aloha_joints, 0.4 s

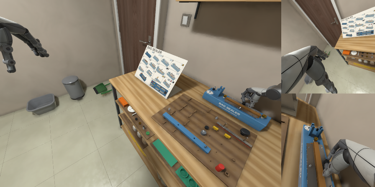R joints 50 87 -66 87 83 -35 18, 663 -617 77, 2 0 -100, 100 0 2, 5, tips 17 35 122, 19 64 123, 7 47 71, -11 45 62. L joints 56 112 -20 131 102 -77 48, 472 399 414, 0 0 -100, -100 0 0, 104, tips 9 10 133, 25 -112 135, 6 -113 135, -11 -113 131. Torso joints 660. Base. Camera 138 5 568, 76 5 -65, 6 -100 0
[0.973, 1.947, -0.357, 2.284, 1.781, -1.335, 0.841, 1.00, 0.009, 0.010, 0.133, 0.025, -0.112, 0.135, 0.006, -0.113, 0.135, -0.011, -0.113, 0.131, 0.873, 1.516, -1.146, 1.510, 1.457, -0.605, 0.310, 0.05, 0.017, 0.035, 0.122, 0.019, 0.064, 0.123, 0.007, 0.047, 0.071, -0.011, 0.045, 0.062, 0.660, 0.000, 0.000, 0.000]

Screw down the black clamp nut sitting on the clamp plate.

[0.971, 1.946, -0.359, 2.285, 1.778, -1.334, 0.842, 1.00, 0.009, 0.010, 0.133, 0.025, -0.112, 0.135, 0.006, -0.113, 0.135, -0.011, -0.113, 0.131, 0.858, 1.457, -1.161, 1.628, 0.860, -0.982, 1.388, 0.00, 0.017, 0.039, 0.121, 0.020, 0.061, 0.122, 0.007, 0.047, 0.072, -0.011, 0.044, 0.065, 0.660, 0.000, 0.000, 0.000]
